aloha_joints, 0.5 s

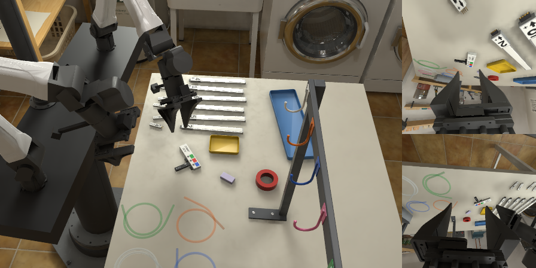R joints 12 -22 127 50 85 8, 285 -232 158, 38 17 -91, -12 98 13, 75. L joints 42 26 106 6 80 6, 401 -51 72, 37 -57 -73, 68 70 -20, 44. Camera 605 -838 961, -11 65 -75, 99 17 0
[0.729, 0.454, 1.841, 0.111, 1.393, 0.108, 0.59, 0.208, -0.379, 2.221, 0.876, 1.487, 0.136, 1.00]

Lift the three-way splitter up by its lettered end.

[0.759, 0.474, 1.869, 0.022, 1.420, -0.115, 0.59, 0.377, -0.366, 2.250, 0.715, 1.550, -0.031, 1.00]
